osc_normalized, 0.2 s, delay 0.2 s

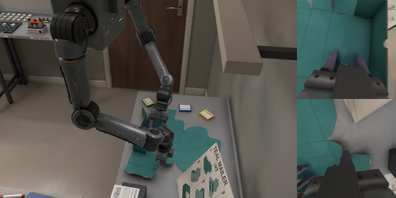R 382 -179 58, 0 7 -100, 3 -100 -7, 0. L 276 41 20, 0 -58 -81, -100 0 0, 56. Base. Camera 590 -1003 1169, -25 72 -64, 94 33 0

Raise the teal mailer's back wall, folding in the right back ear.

[-0.002, -0.022, -0.062, 0.090, -0.002, 0.001, 1.00, 0.000, 0.000, 0.000, 0.000, 0.000, 0.000, -0.20, 0.000, 0.000, 0.000]
